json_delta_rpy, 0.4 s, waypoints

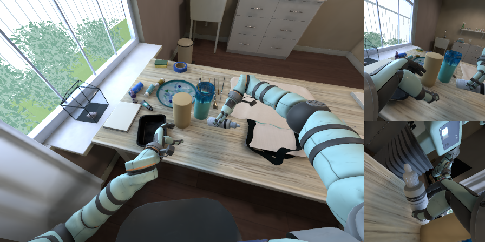R 486 -217 114, -14 35 -93, -68 64 35, 36, tips 13 12 105, 18 60 106, 3 60 105. L 401 -15 177, 36 -75 -56, -92 -40 -6, 60, tips 13 -3 105, 17 -76 105, 3 -76 105. Camera 118 -8 632, 60 -6 -80, -9 -100 1

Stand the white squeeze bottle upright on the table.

{"right": {"position": {"x": -15.4, "y": 11.3, "z": 31.5}, "rotation": {"roll": -8.7, "pitch": 16.1, "yaw": -18.3}, "grip": 0.26, "thumb": {"thumb_x": 0.8, "thumb_y": 15.9, "thumb_z": -2.2}, "index": {"index_x": -0.5, "index_y": -10.2, "index_z": -2.2}, "middle": {"middle_x": 0.2, "middle_y": -5.8, "middle_z": -1.7}}, "left": {"position": {"x": -0.3, "y": -0.2, "z": 0.1}, "thumb": {"thumb_x": 0.1, "thumb_y": -0.1, "thumb_z": 0.0}, "index": {"index_x": -0.1, "index_y": 0.0, "index_z": 0.4}, "middle": {"middle_x": 0.1, "middle_y": 0.5, "middle_z": 0.2}}}
